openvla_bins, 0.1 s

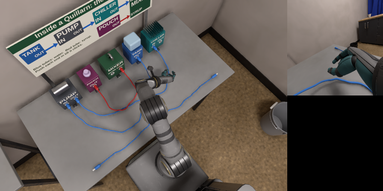R 147 -133 1172, 28 -60 74, 94 32 -10, 9, tips 13 24 104, 13 55 105, 5 37 62. Base. Camera 1139, 2 -35 -94

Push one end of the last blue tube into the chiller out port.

135 132 129 124 130 140 28 128 128 128 128 128 128 128 128 128 128 128 128
